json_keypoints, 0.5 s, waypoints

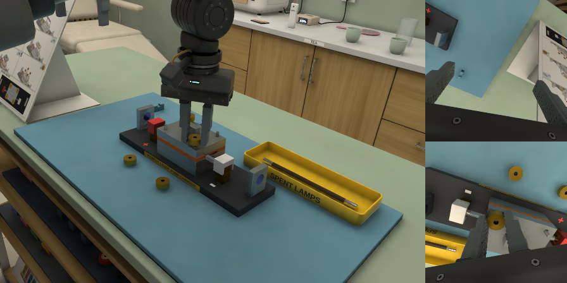R 552 -259 952, 0 0 -100, -29 96 0, 23. L 626 70 1098, 0 0 -100, 0 100 0, 110. Camera 50 -554 1258, 78 40 -48, 49 -87 7
{"right": {"points": [553.0, -259.3, 1071.7, 558.7, -280.1, 951.6, 546.1, -238.6, 951.7]}, "left": {"points": [626.0, 69.9, 1217.9, 626.1, 134.8, 1097.8, 626.1, 4.8, 1097.9]}}

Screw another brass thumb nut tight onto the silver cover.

{"right": {"points": [553.1, -259.8, 1071.6, 549.5, -276.0, 951.6, 555.8, -243.1, 951.7]}, "left": {"points": [626.1, 69.5, 1217.8, 626.3, 134.4, 1097.8, 626.2, 4.4, 1097.9]}}
